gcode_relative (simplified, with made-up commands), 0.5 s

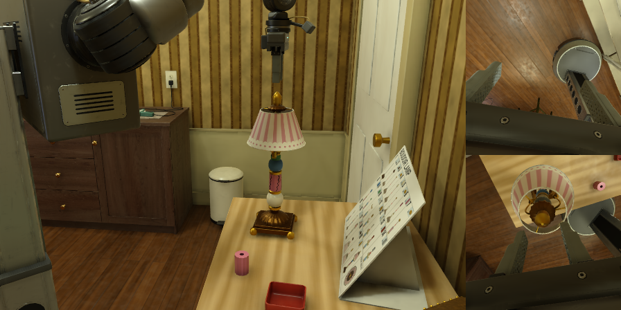R 589 -70 1229, 0 0 -100, -76 -65 0, 46. L 333 477 1273, 0 0 -100, 0 -100 0, 110. Base. Camera -174 -912 1364, 56 77 -31, 81 -59 -1

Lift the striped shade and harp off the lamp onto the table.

T1 G91 G1 X0.8 Y0.1 Z-40.6
